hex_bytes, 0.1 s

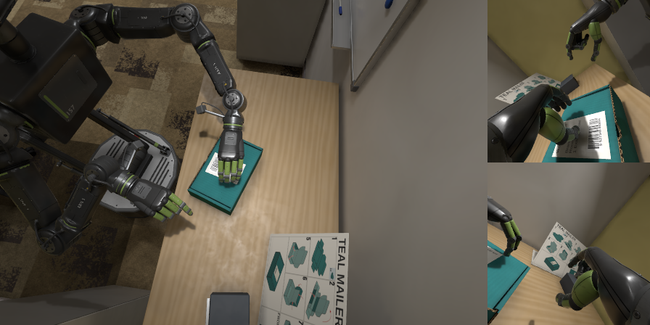R -145 724 151, 56 77 -30, 70 -64 -33, 39, tips 15 10 124, 15 84 125, 7 44 74, -10 40 66, -21 39 59. L -29 791 285, -4 87 -48, 6 49 87, 46, tips 15 -19 124, 21 -79 125, 4 -79 125, -12 -80 121, -28 -82 109. Base. Camera 1689, 4 93 37, 100 -4 0

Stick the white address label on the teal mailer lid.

77583D80984A8327C397E8008008008008008008008008008008008008008008008008008008008008007607FD817800800800800800800800800800800800800800800800800
